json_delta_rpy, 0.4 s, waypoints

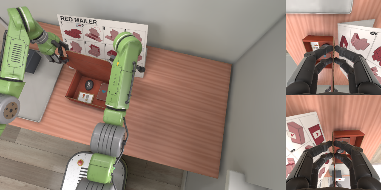R 617 -168 192, 3 21 -98, -99 14 0, 1, tips 18 -9 145, 18 8 145, -18 9 144, -18 -8 144. L 650 106 192, -2 -20 -98, 99 -11 0, 0, tips 19 9 145, 18 -7 145, -18 -8 144, -18 8 145. Base. Camera 289 -316 981, 29 4 -96, 15 -99 1

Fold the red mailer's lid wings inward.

{"right": {"position": {"x": -10.5, "y": 3.8, "z": -1.1}, "rotation": {"roll": 0.0, "pitch": 0.0, "yaw": -21.1}, "grip": 0.00, "thumb": {"thumb_x": 0.0, "thumb_y": 10.7, "thumb_z": -5.6}, "index": {"index_x": 0.0, "index_y": -16.1, "index_z": -8.7}, "middle": {"middle_x": 0.0, "middle_y": -16.8, "middle_z": -8.6}, "ring": {"ring_x": 0.0, "ring_y": 15.9, "ring_z": -8.1}}, "left": {"position": {"x": -11.3, "y": -1.4, "z": -1.2}, "rotation": {"roll": 0.0, "pitch": 0.0, "yaw": 21.3}, "thumb": {"thumb_x": 0.0, "thumb_y": -9.4, "thumb_z": -4.8}, "index": {"index_x": 0.0, "index_y": 13.5, "index_z": -6.5}, "middle": {"middle_x": 0.0, "middle_y": 13.3, "middle_z": -6.8}, "ring": {"ring_x": 0.0, "ring_y": -14.4, "ring_z": -7.5}}}
